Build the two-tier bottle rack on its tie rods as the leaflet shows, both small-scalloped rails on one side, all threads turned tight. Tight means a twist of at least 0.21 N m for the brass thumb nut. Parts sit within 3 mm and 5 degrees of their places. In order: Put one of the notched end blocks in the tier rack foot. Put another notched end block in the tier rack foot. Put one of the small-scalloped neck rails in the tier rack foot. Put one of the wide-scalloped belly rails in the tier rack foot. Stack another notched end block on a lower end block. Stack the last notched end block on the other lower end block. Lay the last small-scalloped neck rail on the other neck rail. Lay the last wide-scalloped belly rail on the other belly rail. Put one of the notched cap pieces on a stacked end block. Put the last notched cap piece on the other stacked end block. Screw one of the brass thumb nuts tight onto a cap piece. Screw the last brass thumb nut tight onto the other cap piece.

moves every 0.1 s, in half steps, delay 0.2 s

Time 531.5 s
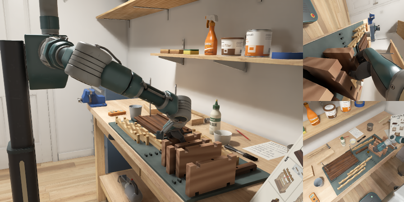C512 R527591480546582533441500581020t515528625i521563626m504563626r488563621l472567609e458510414

Rt502523492i499490496m500495497r500497499
R496498502t503529489i499487495m501494497r500496499
R496492502i499486495m501493497
R496484502t502527490r501495498
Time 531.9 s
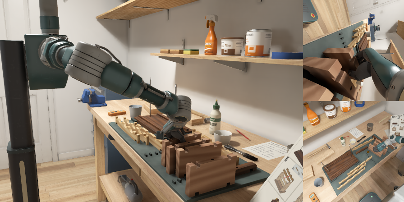C512 R527591480546582533441500581017t515529624i521562625m504561625r487560622l473559609e458510414

R496468505i499485495
R496450515t500526490
R495434529500502500500i500484494r500497499
R496422548500504500500
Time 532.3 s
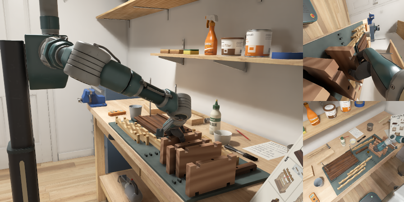C512 R527588480546583533441500581016t517531624i521563626m504561625r488559622l473558609e457509413

R495416562500504500500
R494418572500504500500
R495422575500504500500
R495422578500504500500
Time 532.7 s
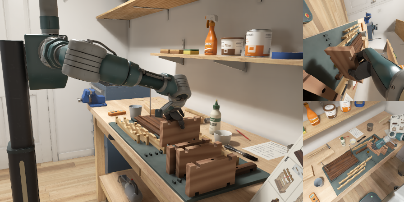C512 R526573489546583532443500582016t517530624i522562625m504561625r487559622l473558609e456508412

R494424579501504498500
R492426581503504500500
R492428581502504501500t499526490r501496498
R492428581500506500500
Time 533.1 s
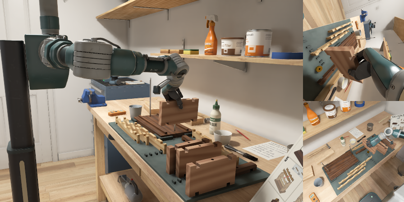C512 R526557505547583531445501584016t517530624i522562625m504561625r487559622l473558609e461507416

R494430582
R493430583501504498500
R494432585501506498500
R492434585500506500500e540438552
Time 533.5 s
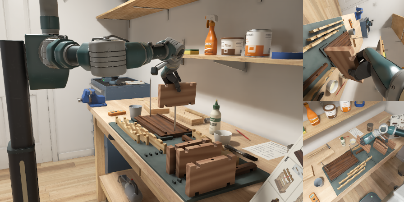C512 R526542522548583529448500585016t517530624i522562625m504561625r488559621l473558609e470506423

R493436583500504500500
R494436582501504498500
R493452573500504500500t498526490r500497499
R494464559501504498500
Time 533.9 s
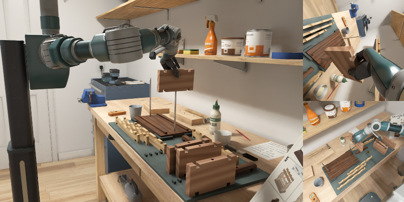C512 R526529539549583527451501587016t517530624i522562625m504561625r488559621l473558609e480496435

R495480542
R494496523
R495502509
R496502502500502500500
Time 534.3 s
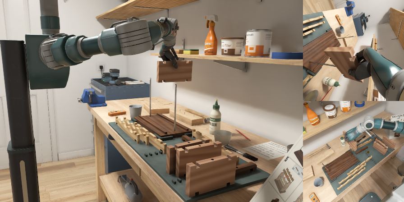C512 R526522552550583526453501588016t516530624i522562625m504561625r487560622l473558609e485491445

hold
R496498502500500500500
hold
hold
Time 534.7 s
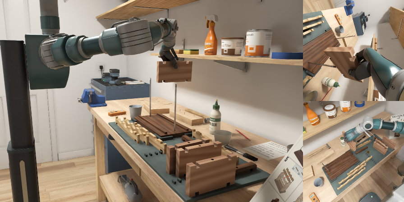C512 R526522553550583525454500589016t516530624i522562625m504561625r487560622l473558609e486491445

hold
R497500500
R500504500498496499500
R503506500497496498500
R504508501495496496500r501495498
R502508501497496498500
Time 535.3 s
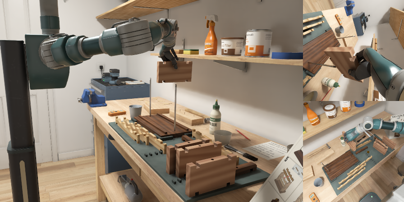C512 R526523553550583526453501588016t516530624i522562625m504561625r487560622l473558609e486492446

R499508502498496499500
R497506500
R497508500
R497510500
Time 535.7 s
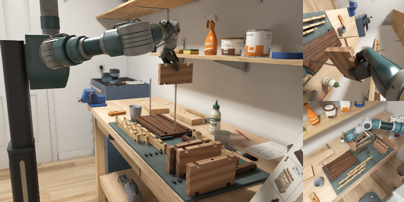C512 R527525553550582526450503587016t516530624i522562625m504561625r488560622l473558609e487493446

R496510502
R496506502
hold
hold
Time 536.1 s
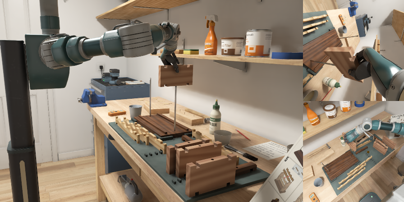C512 R527527553550582526450503587016t516530624i522562625m504561625r488560622l473558609e487494446

hold
R496518502e500502500
R496540502e500508497
R497562500
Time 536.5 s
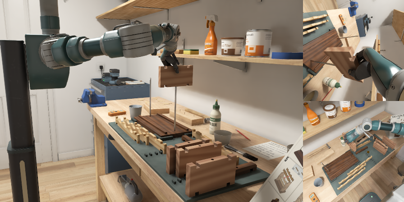C512 R527528553550582526450503587016t516530624i522562625m504561625r488560622l473558609e487494446

R497578500
R497590500
R496590502
R496590502e503530505
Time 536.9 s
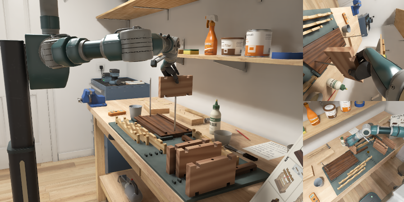C512 R527543553550583526450503587016t516530624i522562625m504561625r488560622l473558609e487497446

R496592502
R497590500
R497590500
R499584502
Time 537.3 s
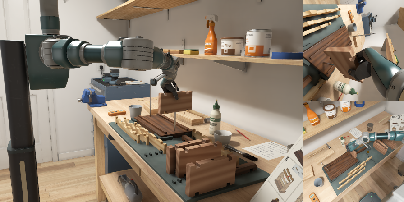C512 R527562553550583526450503587016t516530624i522562625m504561625r488560622l473558609e487504446

R499574502498500499500e504528514
R499556502e503520510
R498538503e501518506
R497528500e499516502
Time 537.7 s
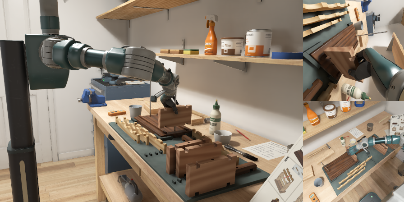C512 R527580553550583525450504587016t516530624i522562625m504561625r488560621l473558609e488512448

R497520500e500510503
hold
R498502503
hold
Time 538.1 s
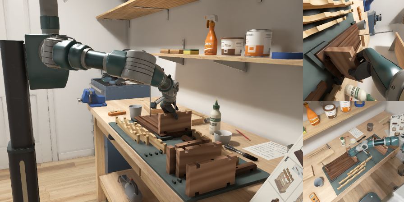C512 R527585553551582525450504587016t516530624i522562625m504561625r488560621l473558609e489515450

hold
Rt498520493i499489496m500495498r500497499
R499500502t499507498i500496499m500498499r500499500
Rt500499500i500501500m500501500r500501500l500501500
R499498502t500499500i500501500m500501500r500501500l500502500
Rt500499500i500502500m500502500r500502500l500503500
R496494502t500498500i500502500m500503500r500503500l500503500
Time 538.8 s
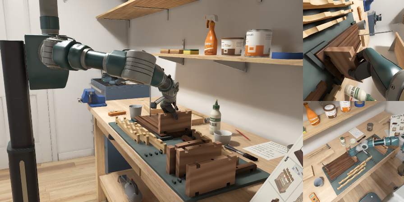C512 R527585553551582525450504587019t516528624i522563625m504562625r488561622l473559609e489515450

R494486501t500495500i500505500m500506500r500507500l500507500
R494474501t499493500i500507500m500508500r500510500l499513500
R494452501t499495500r500508500l500512500
R496430502i499503500m500504500
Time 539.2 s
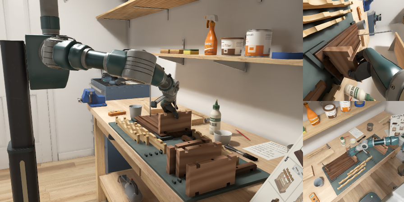C512 R527583553550583525450504587028t516525624i522567625m504567625r488566622l473565609e489514450

R496410502r500502500e497460488
R496394502
R496386502
R494388501
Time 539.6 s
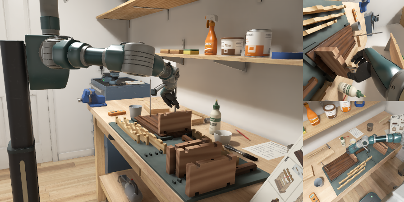C512 R527568553551582525450504587036t515521624i521572625m504572625r488573622l473575609e488509447

R496400499e495462493
R496416492
R501436473
R504456450
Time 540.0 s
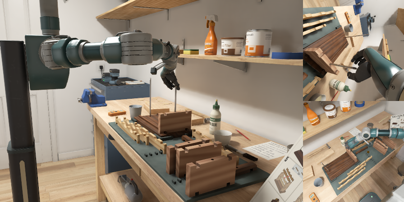C512 R527546552551582525450504587036t515521624i521572625m504573625r488573622l473575609e487500445

R508476422
R511490402502500501500
R514502392e451512433
R514510392
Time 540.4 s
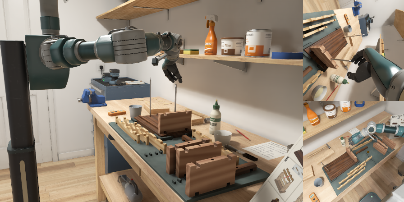C512 R529538540551582525450504587036t515521624i521572625m504573625r488573622l473575609e482499438

R513516393500502500500
R513522393
R514524392
R513526393
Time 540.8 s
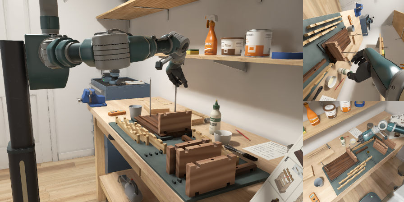C512 R532540516550582526451502587036t515521624i521572625m504573625r488573622l473575609e471502424

R513528393
R514530394
R513534396
R513534396
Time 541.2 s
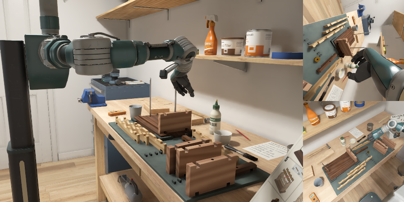C512 R535546493550582526451502587036t515521624i521572625m504573625r488573622l473575609e460505415

R513536396500502500500
R512538397
R512540397
R512540397499500502500
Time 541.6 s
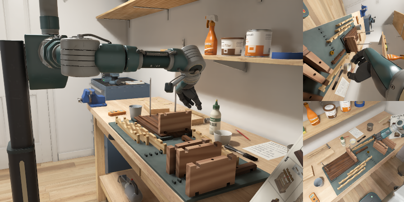C512 R539554471550582527451502587036t515521624i521572625m504573625r488573622l473575609e454505411

R512544400
R511546402
R511548405500502500500
R509550411
